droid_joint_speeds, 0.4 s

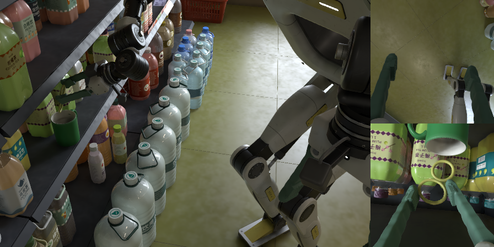R joints 83 57 -77 116 -24 -96 113, 626 -472 185, 65 -61 -45, 57 78 -25, 51. L joints 1 134 43 111 -74 30 144, 540 401 412, 0 0 -100, 0 -100 0, 124. Torso joints 268. Camera 889 568 835, -45 -65 -61, -83 56 1

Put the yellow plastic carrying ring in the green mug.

[0.01, -0.05, -0.04, -0.12, -0.02, 0.09, 0.02, 0.62, 0.00, 0.00, 0.00, 0.00, 0.00, 0.00, 0.00, 0.00, 0.000]
